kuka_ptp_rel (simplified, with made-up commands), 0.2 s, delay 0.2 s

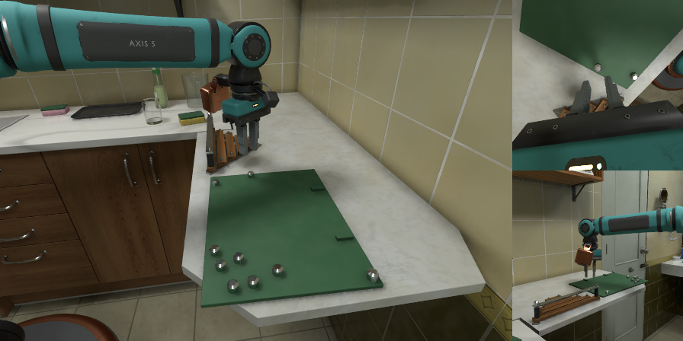R joints 5 6 89 1 85 -113, 715 -52 997, 0 1 -100, -95 -31 0, 26. Camera 424 -580 1270, 44 75 -49, 85 -52 -3

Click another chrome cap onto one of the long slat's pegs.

PTP_REL {A1 -0.01, A2 -0.01, A3 0.08, A4 0.00, A5 -0.07, A6 0.02}
